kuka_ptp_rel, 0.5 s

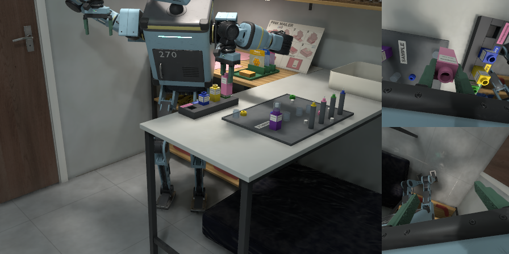R joints 52 113 17 131 134 -103 45, 268 -360 339, 0 0 -100, 0 -100 0, 110. L joints 116 57 -70 113 -86 106 15, 465 289 193, 1 0 -100, -66 -75 -1, 34. Torso joints 370. Base. Camera 2261 421 736, -91 -15 -40, -16 99 0

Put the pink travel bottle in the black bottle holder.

R: PTP_REL {A1 -0.10, A2 -0.02, A3 -0.05, A4 0.15, A5 -0.07, A6 0.13, A7 0.08}
L: PTP_REL {A1 1.66, A2 -15.84, A3 -7.19, A4 4.66, A5 -1.16, A6 -5.04, A7 22.56}
L: GRIP(30.6)
SET_torso({t1 1.0})
